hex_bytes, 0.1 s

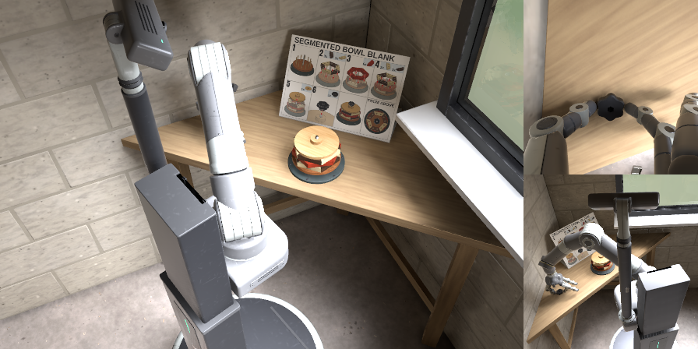R -236 1328 1415, 0 100 0, 57 0 -82, 48, tips 0 -37 176, 30 121 160, 0 35 178, -30 124 157. Base. Camera 1355, -4 75 66, 100 6 0

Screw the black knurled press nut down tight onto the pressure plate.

800800800800800800CCA8007FD7F38007F38098007DD7E7800800800800800800
